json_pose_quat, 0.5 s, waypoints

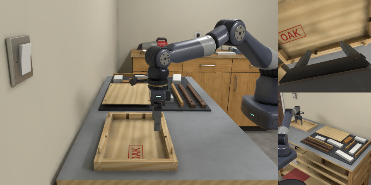R 631 336 66, 0 0 -100, -1 -100 0, 101. Base. Camera 707 1193 409, -2 -96 -27, -100 2 1
{"arm": {"position": [0.631, 0.336, 0.066], "rotation": [0.002, 1.000, -0.005, 0.001], "gripper": 0.101}, "base": [0.000, 0.000, 0.000]}

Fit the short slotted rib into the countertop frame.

{"arm": {"position": [0.614, 0.348, 0.029], "rotation": [0.003, 1.000, -0.001, 0.000]}}
